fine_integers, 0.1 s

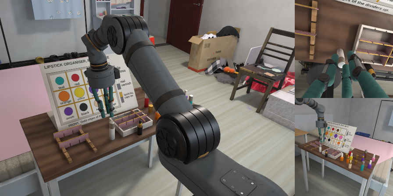R 673 -50 876, -6 -11 -99, 81 -58 2, 24. Base. Camera -8 297 1375, 68 -55 -48, -60 -80 6
67261,-5002,87562,27289,13993,-1532,2414,0,0,0

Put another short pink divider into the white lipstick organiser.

67817,-1825,87190,26068,15983,-1578,2418,1,17,4
